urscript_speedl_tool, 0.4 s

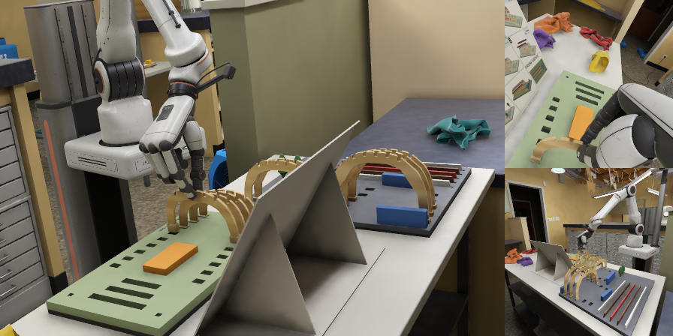R -166 433 1242, 21 97 -8, -62 7 -78, 0, tips 22 56 176, 24 76 178, 9 64 89, -15 61 80, -31 59 72. Base. Camera 575, -3 31 95, 100 10 0

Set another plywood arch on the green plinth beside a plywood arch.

speedl(in_tool([-0.010, 0.003, 0.007, 0.00, 0.05, -0.09]), a=5)
rq_move(254)
set_thumb([0.003, -0.001, 0.000])
set_index([0.000, 0.000, 0.000])
set_middle([0.000, 0.000, 0.000])
set_ring([0.000, 0.000, 0.000])
set_little([0.000, 0.000, 0.000])
set_base([0.000, 0.000, 0.000])
